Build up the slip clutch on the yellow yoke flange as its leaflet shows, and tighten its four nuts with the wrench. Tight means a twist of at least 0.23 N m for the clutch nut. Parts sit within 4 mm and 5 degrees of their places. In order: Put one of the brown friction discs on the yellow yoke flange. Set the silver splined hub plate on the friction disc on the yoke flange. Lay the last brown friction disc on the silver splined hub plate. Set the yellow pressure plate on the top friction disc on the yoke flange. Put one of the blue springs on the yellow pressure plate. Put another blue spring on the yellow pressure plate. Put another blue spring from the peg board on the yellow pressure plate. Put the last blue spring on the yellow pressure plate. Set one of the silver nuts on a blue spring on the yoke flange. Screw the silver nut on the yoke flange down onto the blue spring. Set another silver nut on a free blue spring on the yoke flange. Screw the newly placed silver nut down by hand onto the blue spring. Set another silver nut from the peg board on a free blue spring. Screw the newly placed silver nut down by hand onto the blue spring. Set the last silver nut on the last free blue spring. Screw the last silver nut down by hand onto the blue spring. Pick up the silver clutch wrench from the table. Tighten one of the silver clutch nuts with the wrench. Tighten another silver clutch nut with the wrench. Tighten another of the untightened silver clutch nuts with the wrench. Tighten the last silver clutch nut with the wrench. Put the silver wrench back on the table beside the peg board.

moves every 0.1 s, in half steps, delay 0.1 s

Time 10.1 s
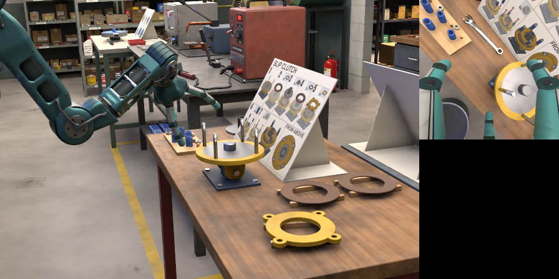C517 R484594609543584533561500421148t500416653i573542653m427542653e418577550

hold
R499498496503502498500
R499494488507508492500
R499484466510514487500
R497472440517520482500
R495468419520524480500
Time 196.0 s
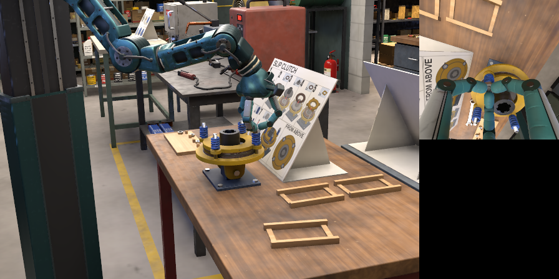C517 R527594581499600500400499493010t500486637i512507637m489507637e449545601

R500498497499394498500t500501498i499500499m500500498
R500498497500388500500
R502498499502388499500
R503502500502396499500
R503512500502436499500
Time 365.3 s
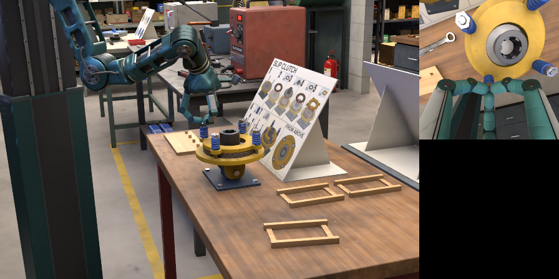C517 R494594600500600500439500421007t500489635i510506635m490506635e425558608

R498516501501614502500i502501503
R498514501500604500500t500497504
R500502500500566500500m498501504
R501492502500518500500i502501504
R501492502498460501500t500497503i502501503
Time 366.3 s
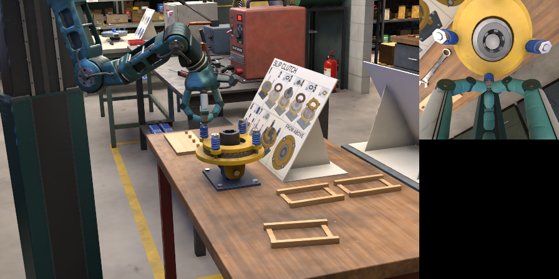C517 R493593600500600499426499433010t500486638i511507637m489507637e423559609

R503514500500436500500
R500522500501484502500
R497518500501542502500
R497518500501588502500
R497516500500610503500t500498502
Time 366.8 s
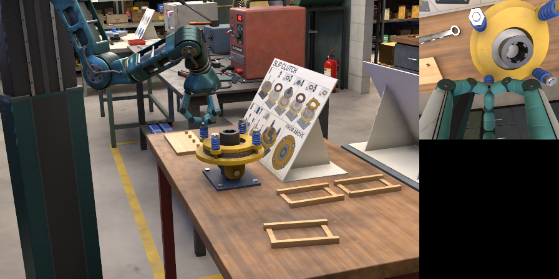C517 R494594600501600500455500411007t500489635i510506635m489506635e427557607

R497516500500614503500t500498503i501501503m499501503
R498516501500612500500
R498514501500604500500t500497504m498501504
R500502500500568500500i502501504
R500492500500518500500
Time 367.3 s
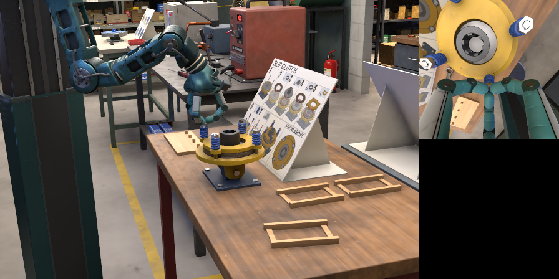C517 R494595600500600500401500489006t500489635i510506635m490506635e417560613

R501492502500460500500t500497503i503501503m498501503
R502496499500416500500i501501500m499501500
R500498497499394498500t500501499i500500499m500500499
R500498497500390497500i499500498m501500498
R502498499500390500500t500502498
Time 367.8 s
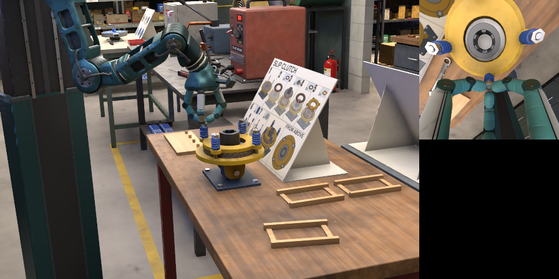C517 R494593600499600500414499449011t500486638i512507638m488507638e420559611

R503502500500398500500
R503514500501436502500
R502522499501486502500
R497518500500544500500
R497516500500588500500
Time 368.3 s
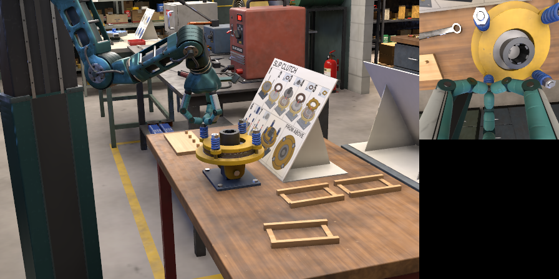C517 R494594600500600500465500406008t500488635i511506635m489506635e429556606

R498516501501608502500t500498502
R500516500501612502500t500498503i501501503m499501503
R500516500501612502500t500497503
R500514500500606500500t500497504m498501504
R501504502500568500500i502501504
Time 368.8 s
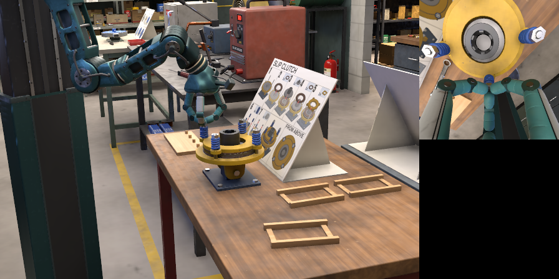C517 R494595600500600500404500471006t500489634i510506635m490506635e418560612

R501494502t500496504i503502504
R503494500m498501503
R502496499t500498502
Rt500501499i501500500m500500499
Rt500502498i500500499
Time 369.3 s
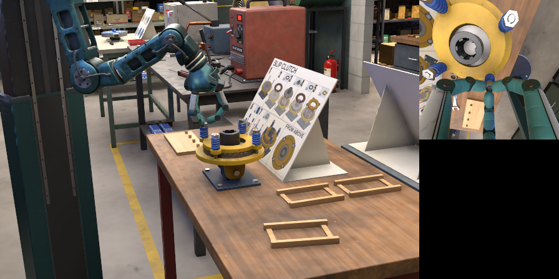C517 R494594600500600500400500500012t500485639i512507638m488507638e417560614

R500498500i499499498
hold
Rm500500499
R500500500
R500500500500494500500
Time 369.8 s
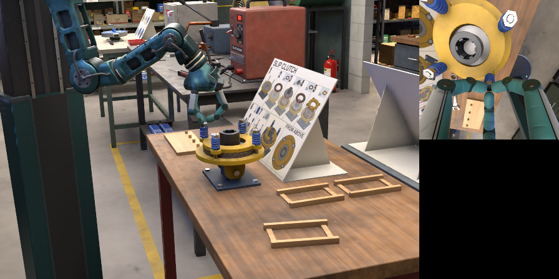C517 R494593600500600500400500501010t500487637i511507637m489507637e417560614

R497500500500456500500
R497500500500414500500
R502500499500394500500
R504500499500390500500
R502500499500390500500
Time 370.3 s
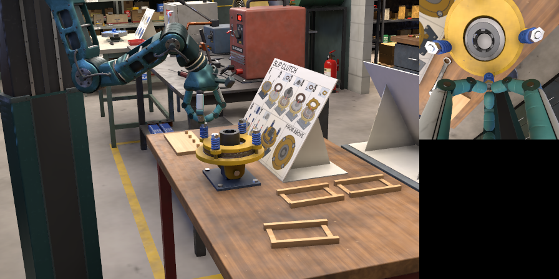C517 R493593600500600500413500450010t500487637i511507637m489507636e420559611

R502502499500396500500
R500512500501436502500
R500522500501484502500
R497518500501542502500
R497516500501588502500m500500502
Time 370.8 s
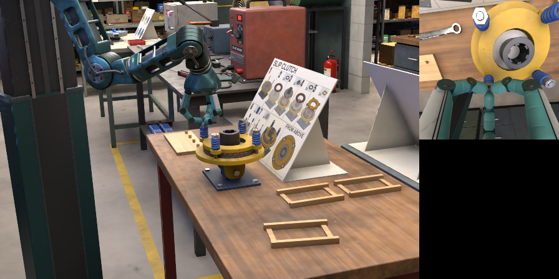C517 R494595600501600500465500406008t500488635i511506635m489506635e429556606

R498516501501608502500
R498516501500612503500t500498503i501501503
R498516501498614501500m499500503
R498514501500606500500t500498504m499501504
R501502502500566500500i502501504
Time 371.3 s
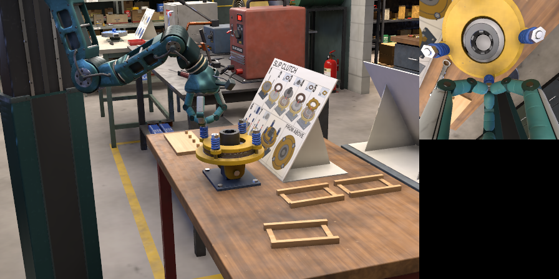C517 R494595600500600500404500472007t500488635i510506635m490506635e418560612

R501492502500518500500t500497504i503502504
R500492500500460500500m498501503
R499496498500414500500t500499501i501501500m499500500
R500498500499394498500t500501498i499500498m500500498
R502498499499392498500
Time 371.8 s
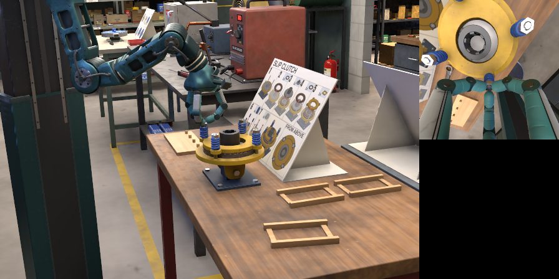C517 R493593600499600500405499468012t500485639i512507639m488507639e418560612

R502500499500390500500
R502502499501398502500
R503512498503436500500
R502522499503484500500
R498518501500542500500
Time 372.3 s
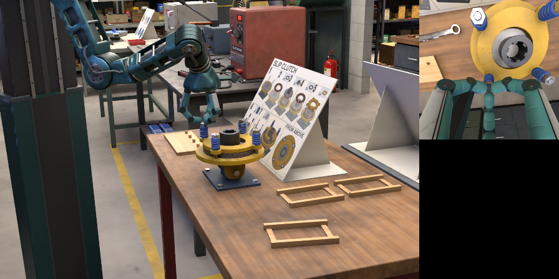C517 R494594600500600500465500406009t500487636i511506636m489506636e429556606

R497518500498588501500
R498516501500608503500m500500502
R498516501501614502500t500498503m499500503
R498516501501614502500i502501503
R498514501500606500500t500498504m499501504
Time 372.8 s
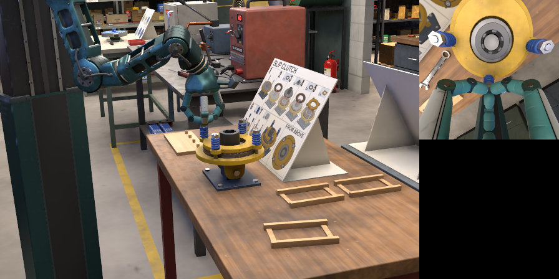C517 R494595600500600500412500452007t500488634i510506635m490506634e420560611

R501502502500566500500t500497504i502501504m498501504
R501492502500518500500t500497504i503502504m498501504
R503492500500460500500
R502496499499414498500i501501501m499501501
R499498498499394498500t500501499i499500499m500500499
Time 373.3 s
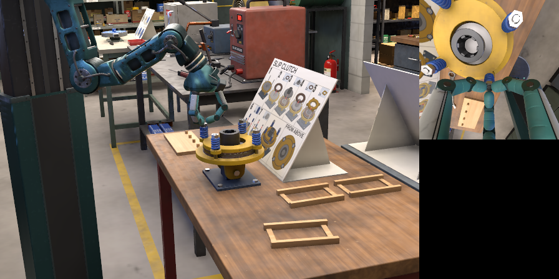C517 R494594600499600501401499486011t500486638i512507638m488507638e417560613

R499498498500392500500t500501498i499499498m501500498
R502498499500390500500
R504502499500398500500t500501499
R503514500500436500500
R500522500501484502500
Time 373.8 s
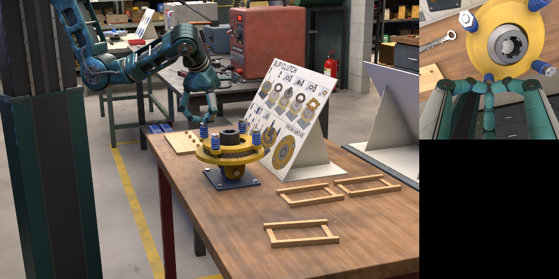C517 R494594600500600499457499410009t500487637i511507637m489506637e428557607

R497518500501542502500
R497518500501588502500
R497516500501608502500
R498516501501614502500t500498503m499501503
R498516501498614501500i502501503
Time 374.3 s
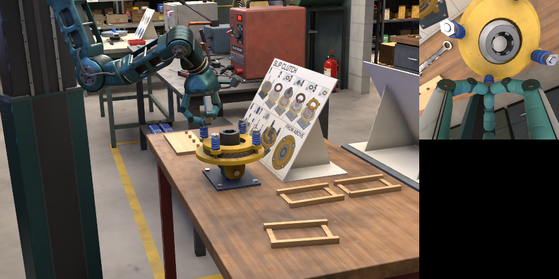C517 R494595600500600500424500435006t500489634i510506635m490506634e422559610

R500514500498604501500t500497504
R500502500500566500500i502501504m498501504
R501492502500518500500
R501492502500462500500t500497503i502501503m498501503
R502496499500416500500i501501500m499501500
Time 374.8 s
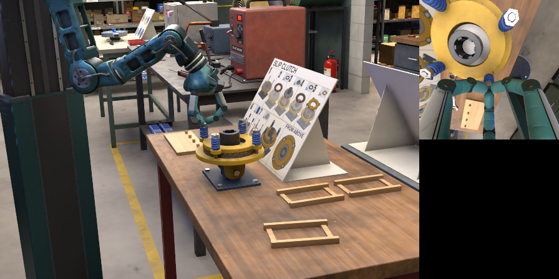C517 R493594600499600500400499498009t500487637i511507638m489506638e417560614

R500498497499394498500t500501499i500500499m500500499
R500498497500390497500i499500498m501500498
R502498499502390499500t500502498
R503502500500398500500t500501499
R503514500500436500500
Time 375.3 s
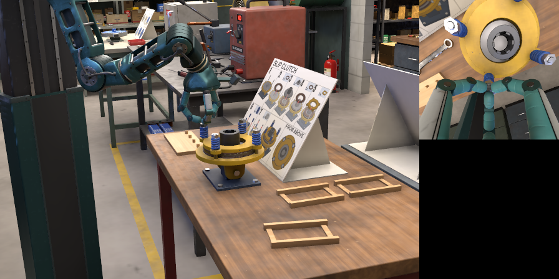C517 R493593600500600500441500419010t500487637i511507637m489507637e425558608

R502522499501484502500
R499518498501542502500
R497518500500588503500
R497516500500608503500t500498502
R498516501501614502500t500498503i501501503m499501503
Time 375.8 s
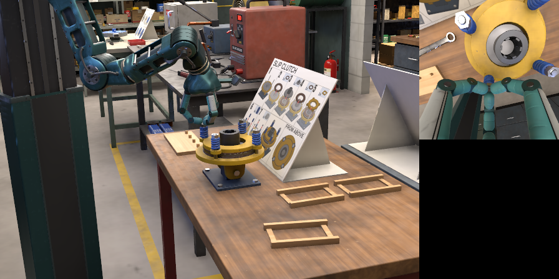C517 R494595600500600500439500421007t500489635i510506635m490506635e425558608

R498516501500614500500t500497503
R498514501500604500500t500497504
R500504500500566500500i502501504m498501504
R501494502500526500500t500497504i503502504
R501492502t500497503
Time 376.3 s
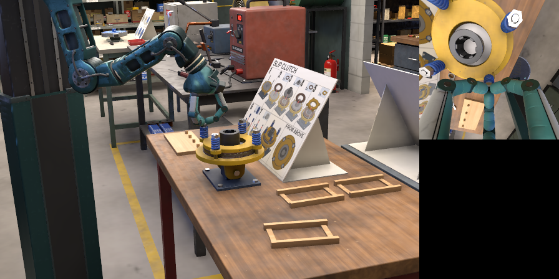C517 R493595600500600500400500498007t500488636i510506636m490506636e416560614

hold
R499498498t500500499i500500499m500500499
R499498498t500501498i499499498m501500498
Rt500502498
hold
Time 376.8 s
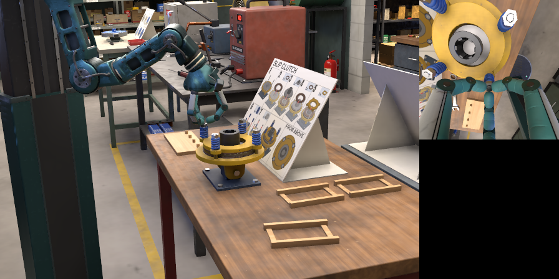C517 R494594600500600500400500501011t500486637i512507638m489507637e416560614

hold
hold
R500500500500454500500
R498500501500408500500
R500500500500392500500
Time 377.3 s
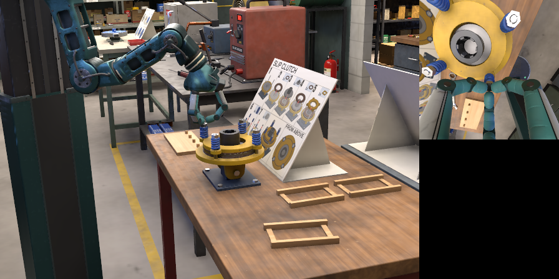C517 R494594600499600500401499488009t500487636i511507637m489506636e417560613

R502500499500390500500
R503500498500390500500
R502502499502398499500
R500512500503436500500
R500522500501486502500
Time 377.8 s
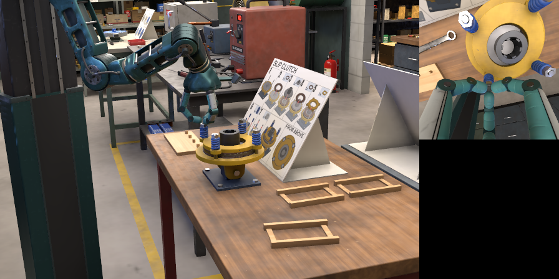C517 R494594600500600499457500410009t500487636i511507637m489506636e427557607

R500518500500542503500
R497518500500588503500
R498516501501608502500t500498502m499500502
R498516501500612500500t500498503
R498516501500614500500i502501503m499501503
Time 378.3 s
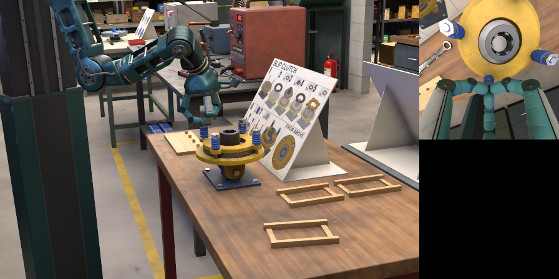C517 R494595600500600500424500435007t500489634i510506635m490506634e422559610

R500514503500606500500t500497504m499501504
R501502502500566500500i503501504
R501492502500518500500t500497504m498501504
R502492499500460500500t500497503
R502496499500414500500m499501501
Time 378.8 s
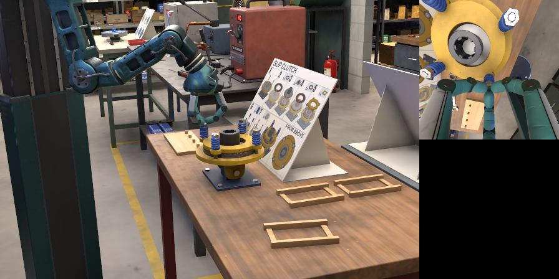C517 R494594600500600500400500498009t500487637i511507637m489506637e416561614

R500498500500394500500t500501499i499500499m500500499
R499498498499390498500t500502498i499499498m501500498
R502498499500390500500
R503502500500398500500
R503512498502438499500
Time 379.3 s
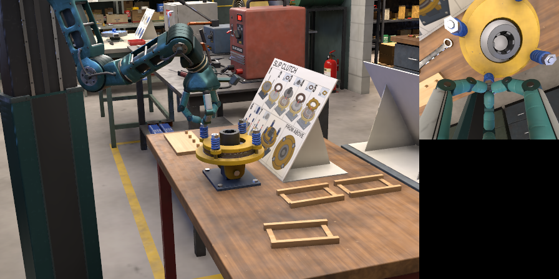C517 R493594600500600499442499419009t500487637i511507637m489506637e425558608

R502522499501486502500
R497518500500542503500
R497518500501588502500
R498516501501608502500t500498502
R500516500500612503500t500498503i502501503m499501503
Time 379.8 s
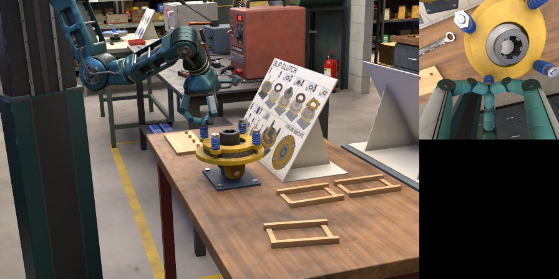C517 R494595600500600500439500421007t500489634i510506635m490506634e425558608

R500516500498612501500
R500514500500606500500t500497504m498501504
R501502502500566500500i502501504
R501492502500518500500t500496504i503501504
R502492499500462500500t500497503m497501503
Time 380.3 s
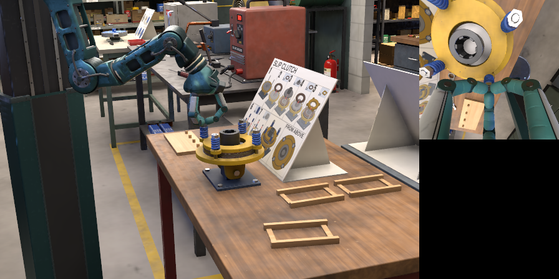C517 R493595600500600500400500498007t500488636i510506636m490506636e417560614

R500496497499416498500i501501501m499501501
R500498500499394498500t500501499i499500499m500500499
R500498500500390500500t500502498i499499498m501499498
R502498499500390500500
R503502498502398499500
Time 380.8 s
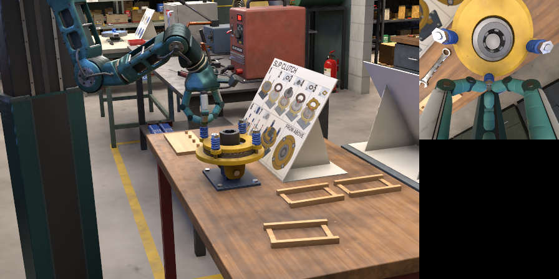C517 R493594600500600499426499433011t500486638i512507638m488507637e422559609

R502514499503436500500
R501522502501484502500
R498518501498542501500
R497518500498588501500
R498516501501610502500
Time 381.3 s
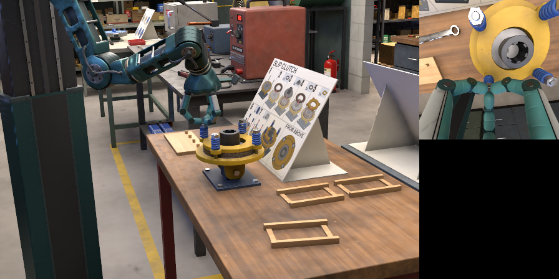C517 R494595600501600500455500411007t500488635i510506635m490506635e427557607

R500516500501614502500t500498503i502501503m498501503
R500516500501612502500
R500514500500606500500t500497504m498501504
R500504500499568498500i503502504m498501504
R500494500t500496504
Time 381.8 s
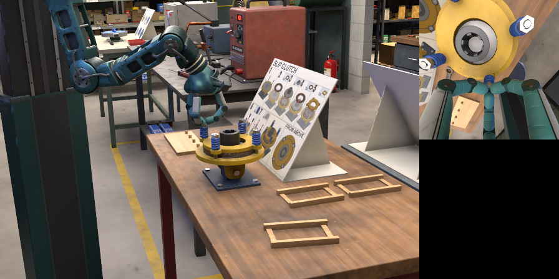C517 R494595600500600501401500490006t500489635i510506635m490506635e417560613

R500494500m497502503
R503496500500502500500m498501501
R500496500t500500499i499500499m500500499
Rt500502498
Ri499499498m501499498
